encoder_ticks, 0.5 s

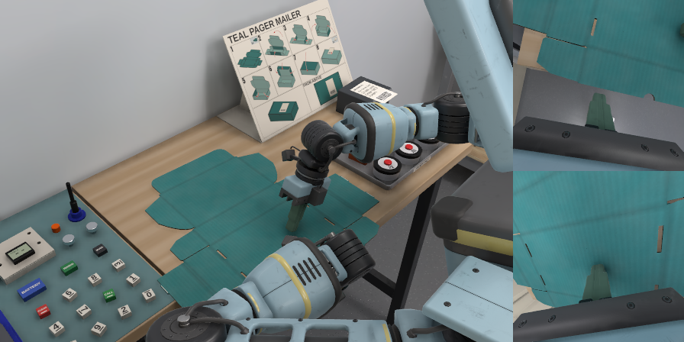R joints 95 19 -83 85 -98 71 -116, 524 3 15, 3 35 -94, -2 -94 -35, 0. L joints 101 43 -103 139 47 -85 97, 373 147 12, 39 -2 -92, -7 -100 0, 0. Torso joints 450. Base. Camera 0 658 824, 55 -56 -62, -71 -70 1
3130,2267,1102,3010,937,2854,732,0,3196,2534,878,3626,2578,1077,3148,0,450,0,0,2048

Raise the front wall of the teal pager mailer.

3117,2260,1091,2995,931,2848,726,0,3194,2541,876,3615,2524,1094,3131,0,449,0,0,2048
